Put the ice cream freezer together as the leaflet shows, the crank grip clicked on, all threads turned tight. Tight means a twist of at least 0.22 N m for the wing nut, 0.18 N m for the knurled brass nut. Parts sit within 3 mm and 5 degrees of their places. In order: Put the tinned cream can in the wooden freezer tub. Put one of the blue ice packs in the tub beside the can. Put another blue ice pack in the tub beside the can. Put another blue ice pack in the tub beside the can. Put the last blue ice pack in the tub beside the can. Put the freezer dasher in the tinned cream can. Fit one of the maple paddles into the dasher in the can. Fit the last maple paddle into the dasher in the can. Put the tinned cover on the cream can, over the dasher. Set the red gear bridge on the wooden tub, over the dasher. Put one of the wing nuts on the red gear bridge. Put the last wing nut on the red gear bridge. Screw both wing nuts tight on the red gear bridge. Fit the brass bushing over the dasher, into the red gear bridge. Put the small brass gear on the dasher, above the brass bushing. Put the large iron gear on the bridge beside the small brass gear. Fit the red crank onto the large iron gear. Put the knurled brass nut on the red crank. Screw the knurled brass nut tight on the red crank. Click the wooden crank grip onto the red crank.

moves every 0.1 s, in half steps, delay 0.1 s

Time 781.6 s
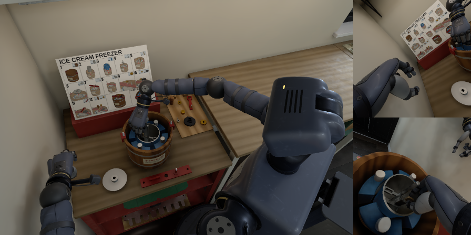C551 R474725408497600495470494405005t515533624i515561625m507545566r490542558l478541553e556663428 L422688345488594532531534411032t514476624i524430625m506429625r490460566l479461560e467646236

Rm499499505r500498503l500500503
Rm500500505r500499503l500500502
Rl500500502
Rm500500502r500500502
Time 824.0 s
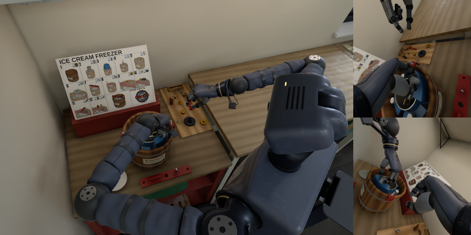C551 R530687423458591503410458507006t515532625i515562626m506544574r490540566l478539559e649638439 L499711398501600502461503408014t514467624i524438625m506439625r490457556l478458551e458654302

L500538500
L500522500t502485496
L499514498
L499512498
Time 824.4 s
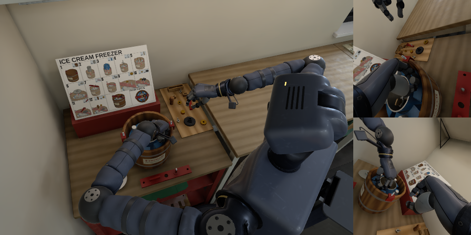C551 R530687423458591503410458507006t515532625i515562626m506544574r490540566l478539559e649638439 L499719398501600503461503408014t514467624i524438625m506439625r490457556l478458551e459657302

hold
hold
hold
hold
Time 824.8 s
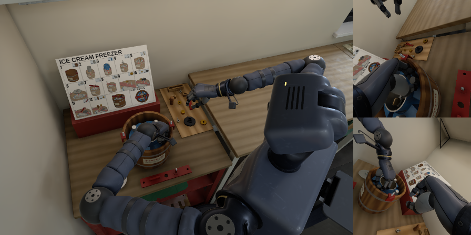C551 R530687423458591503410458507006t515532625i515562626m506544574r490540566l478539559e649638439 L499721398501600503461503408014t514467625i524438625m506439625r490457556l478458551e459658302

hold
hold
L502496499
hold
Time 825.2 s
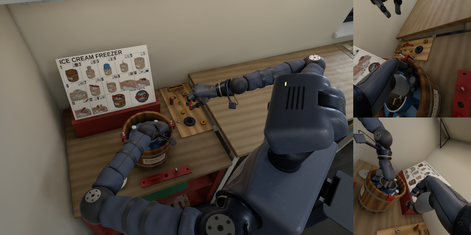C551 R530687423458591503410458507006t515532625i515562626m506544574r490540566l478539559e649638439 L499721398501600503461503408014t514467625i524438625m506439625r490457556l478458551e459658302

Lt503485495
hold
hold
L499500498
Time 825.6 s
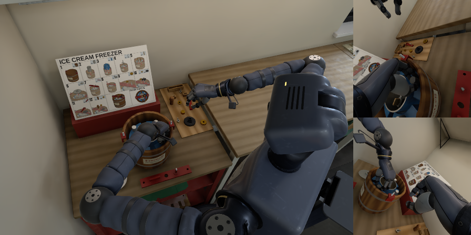C551 R530687423458591503410458507006t515532625i515562626m506544574r490540566l478539559e649638439 L499721398501600503461503408014t515467624i524438625m506439625r490457556l478458551e459658302

L499504498
L500506500
L500504500
L500504500
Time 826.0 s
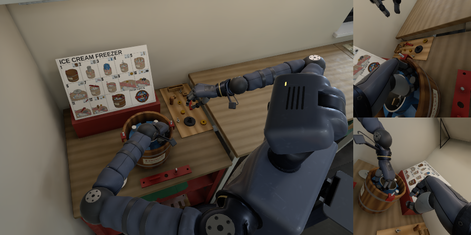C551 R530687422458591503410458507006t515532625i515562626m506544574r490540566l478539559e649638439 L499722398501600503461503408014t515467624i524438625m506439625r490457556l478458551e459659302

L500504500
L499504498
hold
L500504500
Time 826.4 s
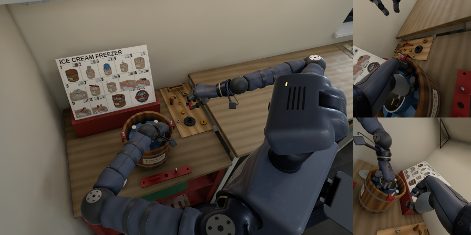C551 R530687422458590503410457507006t515532625i515562626m506544574r490540566l478539559e649638439 L499722398501600503461503408014t515467624i524438625m506439625r490457556l478458551e459659302

hold
L499506498t500489497i498507498m500505499
Lt500496499i499502500m500501500
L498504501t500501500i500499500m500499500
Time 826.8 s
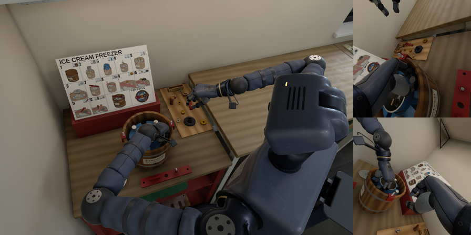C551 R530687422458590503410457507006t515532625i515562626m506544574r490540566l478539559e649638439 L500722398501600503461503408014t515467624i524437625m506439625r490457556l478458551e459659302

Lt500502500i500498500m500498500
Lt500503500i500497500m500496500
Lt500504500i500496500m500495500
Lt500507500i500493500m500494500r500500503l500501504
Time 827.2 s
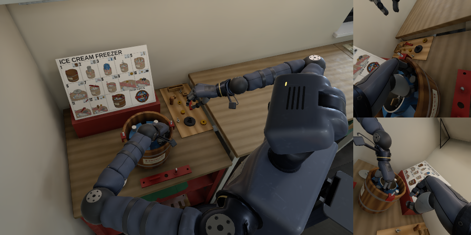C551 R530687423458591503410458507006t515532625i515562626m506544574r490540566l478539559e649638439 L499723398501600503461503408019t515469624i524434625m506437625r490457556l478458551e459660302

Li500495500m500495500r500501504l500501503
Li500498500r500502507l501502506
Li500501500r500501504l500501503
Lr500500504l500500503
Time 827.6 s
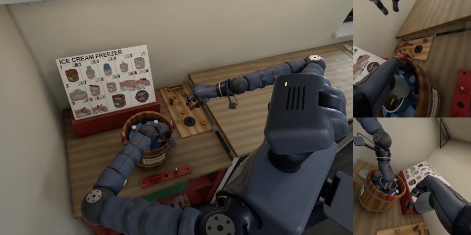C551 R530687422458591503410457507006t515532625i515562626m506544574r490540566l478539559e649638439 L499723398501600503461503408031t515476624i524429625m506430625r490459561l478460556e459660302

Lr500500502l500500502
Lr500500502
Lr500500502
L500498500l501500501
L500484500r500501501e496484501
L500466500r500501501
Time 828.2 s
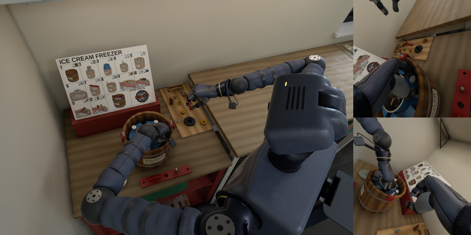C551 R530687422458591503410457507006t515532625i515562626m506544574r490540566l478539559e649638439 L499723398501600503461503408031t515476624i524430625m506430625r490459565l478460559e459660302

L500452500
L502446499
L499452498
L500464500
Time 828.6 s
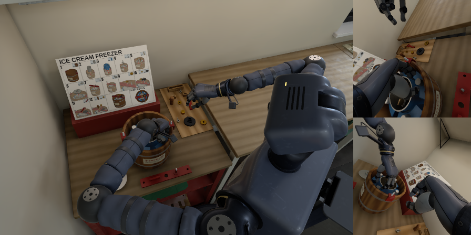C551 R530687422458591503410457507006t515532625i515562626m506544574r490540566l478539559e649638439 L499714398501600503461503408031t515476624i524430625m506430625r490460566l479460559e458654302

L500480500
hold
hold
hold
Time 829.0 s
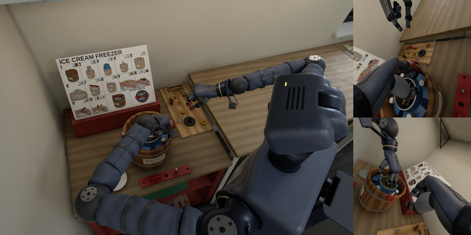C551 R530687422458591503410457507006t515532625i515562626m506544574r490540566l478539559e649638439 L499709398501600503461503408031t515476624i524430625m506430625r490460566l479460559e458652302

hold
hold
L500502500
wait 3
L504518499498500501500t500499500i500501500m501501500
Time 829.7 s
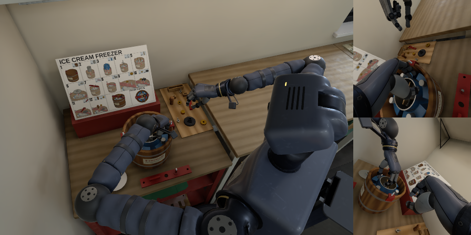C551 R530687422458591503410457507006t515532625i515562626m506544574r490540566l478539559e649638439 L499709398501600503461503408031t515476624i524430625m506430625r490460566l479460559e458652302

L506538498498502501500
L504546501
L503542501
L500538500e505516503
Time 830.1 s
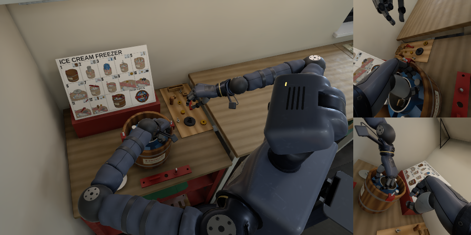C551 R530687422458591503410458507006t515532625i515562626m506544574r490540566l478539559e649638439 L500716398501600502460502408029t515475624i524431625m507431625r490460566l479460559e459655302

L499534498e503508503
L499520498e503508501
Le500502500
hold
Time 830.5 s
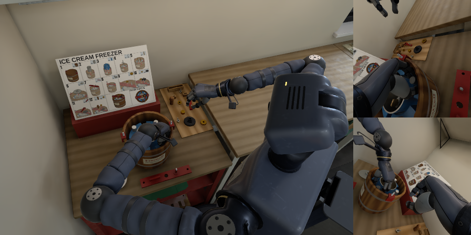C551 R530687422458591503410457507006t515532625i515562626m506544574r490540566l478539559e649638439 L500722398501600502460502408029t515475624i524431625m507431625r490460566l479460559e459658303

Lt500496500i500504500m500504500
Lt500495500i500505500
L500500500t500495500i500505500m500505500
Lt500496500i500505500m500505500
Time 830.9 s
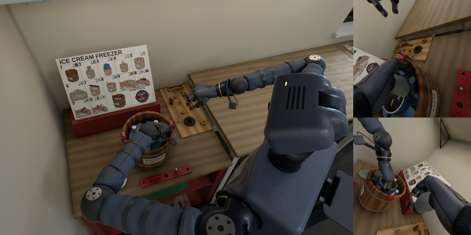C551 R530687422458591503410457507006t515532625i515562626m506544574r490540566l478539559e649638439 L500722398501600502460502408021t515471624i524435625m507435625r490460566l479460559e459658303

Lt500496500i500505500m500505500
Lt500496500i500505500m499500500
Lt500498499i499502499m499501499
Lt500492497i499504498m499504498r500500498l500500499
Lt501487495i498506497m500507497r500500497l500500497
Lt501490497i499506498m500505498
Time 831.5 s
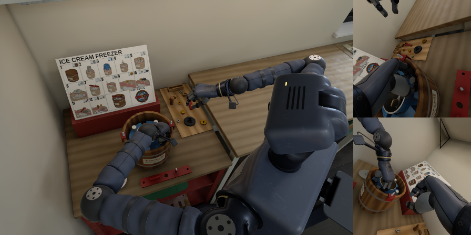C551 R530687422458591503410457507006t515532625i515562626m506544574r490540566l478539559e649638439 L500722398501600502460502408015t515468624i524438625m506438625r490460565l479460559e459658303

Lr500500497
Lr500500497l501499498
Ll501499498
Lt501490497r500500497l501499498
Lm500505498l500500498
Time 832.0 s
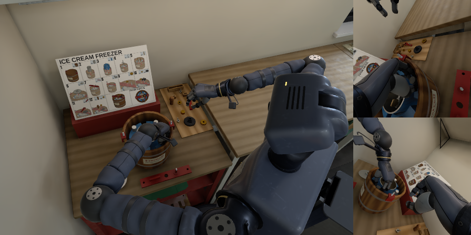C551 R530687422458591503410457507006t515532625i515562626m506544574r490540566l478539559e649638439 L500722398501600502460502408015t515468624i524438625m506438625r490460561l479459555e459658303

Lt500489497i499506498r500499497l500500498
Ll500500498
Li499507498r500499498l500499498
Lm500506498r500499498
Lt501488497
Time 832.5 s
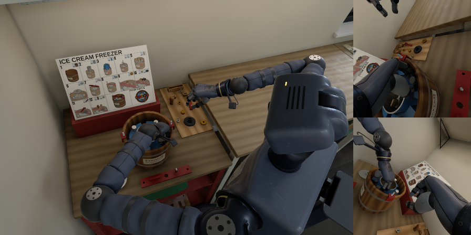C551 R530687422458591503410457507006t515532625i515562626m506544574r490540566l478539559e649638439 L500722398501600502460502408014t515468624i524438625m506438625r490459557l478459552e459658303

Lr500499499
Lt501488496r499498499
Li498508498
Lt501487496
Lm500507498
hold
L500496500
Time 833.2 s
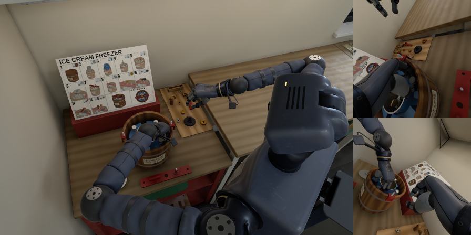C551 R530687422458591503410457507006t515532625i515562626m506544574r490540566l478539559e649638439 L500722398501600502460502408014t515468624i524438625m506438625r490457556l478458551e459658303

L498492501
L496490501501502502500
L496490501501504504500
hold
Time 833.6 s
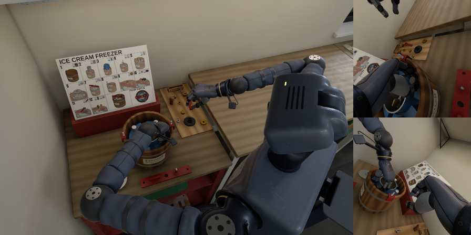C551 R530687423458591503410458507006t515532625i515562626m506544574r490540566l478539559e649638439 L499721398500600502459502409014t515468624i523438625m507438625r490457556l478458551e459657303

hold
L500494500
hold
hold
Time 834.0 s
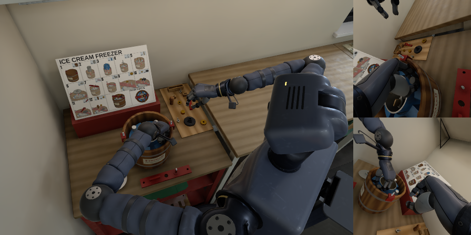C551 R530687423458591503410458507006t515532625i515562626m506544574r490540566l478539559e649638439 L499721398499600502458502409014t515468624i523438625m507438625r490457556l478458551e459657303

L502500499502500499500
hold
L500500500502500499500
L499500498
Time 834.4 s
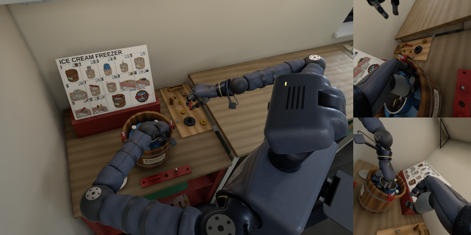C551 R530687423458591503410458507006t515532625i515562626m506544574r490540566l478539559e649638439 L499721398499600503458503409014t515468624i523438625m507438625r490457556l478458551e459657303

L499502498
L502502499
L500502500
hold
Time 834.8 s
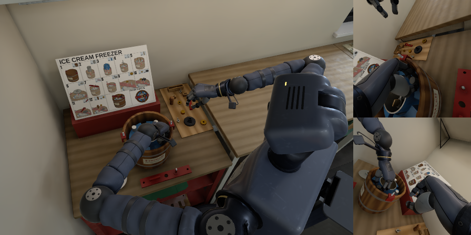C551 R530687422458591503410458507006t515532625i515562626m506544574r490540566l478539559e649638439 L499722398500600503458503409014t515468624i523438625m507438625r490457556l478458551e459658303

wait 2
Lt500490497i499505498m499505497
Lt500492498i500504499m500504498
Lt499494499i500503499m500503499
Lt499496499m500502499r500500501
Li499502499l501500501
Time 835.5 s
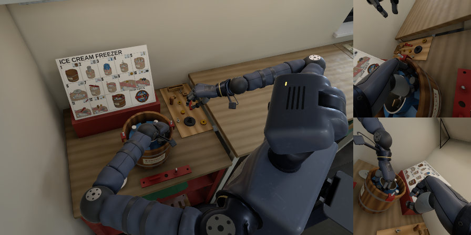C551 R530687422458591503410457507006t515532625i515562626m506544574r490540566l478539559e649638439 L499722398500600503458503409015t515469624i524438625m506438625r490457556l478458551e459658303

Lt500496499m500501499r500501502l501501502
Lt500497499i500501500r500501503l501501502
Li500501500l500501502
Lr500501502l500501502
